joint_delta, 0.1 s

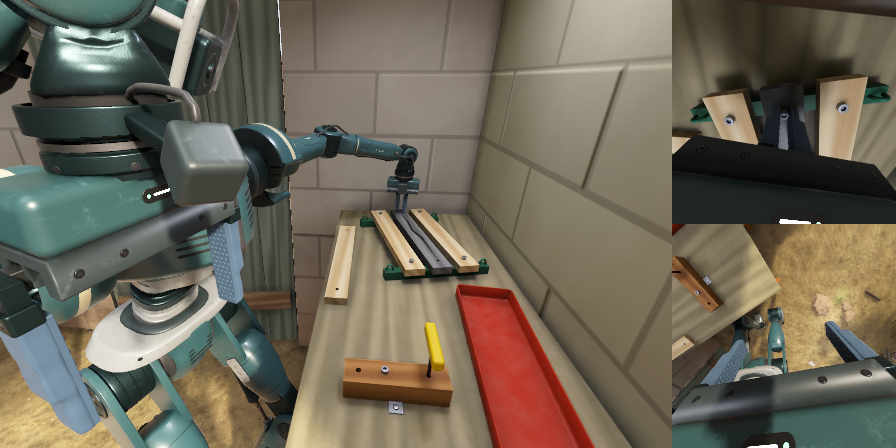R joints 126 61 -86 118 -56 112 -116, 320 -252 1161, 0 0 -100, 0 -100 0, 110. L joints 68 93 -84 53 -80 78 -121, 255 752 880, -2 1 -100, 98 18 -2, 12. Torso joints 372. Base. Camera 496 -359 1322, -38 83 -41, 91 42 0

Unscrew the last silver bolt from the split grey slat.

L484501513498507498786488 B500500500
